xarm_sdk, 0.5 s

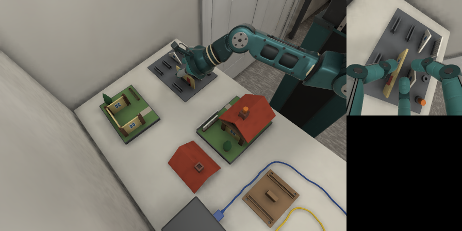R 246 -307 910, 8 -66 -74, -99 -11 0, 26, tips 0 -21 152, 19 11 152, -18 10 152. Base. Camera 493 116 1464, -17 -46 -87, -83 55 -13
arm.set_servo_cartesian([245.9, -306.6, 909.7, -180.0, -41.9, -83.5])
arm.set_gripper_position(148)
arm.move_thumb(0.0, -21.1, 152.4)
arm.move_index(18.5, 10.7, 152.2)
arm.move_middle(-18.1, 10.5, 151.9)
base.move(0.0, 0.0, 0.0)

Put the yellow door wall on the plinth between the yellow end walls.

arm.set_servo_cartesian([244.8, -306.7, 871.0, -180.0, -41.9, -83.5])
arm.set_gripper_position(150)
arm.move_thumb(0.0, -21.0, 152.3)
arm.move_index(19.2, 11.2, 151.9)
arm.move_middle(-18.0, 10.9, 151.9)
base.move(0.1, 0.0, 0.0)
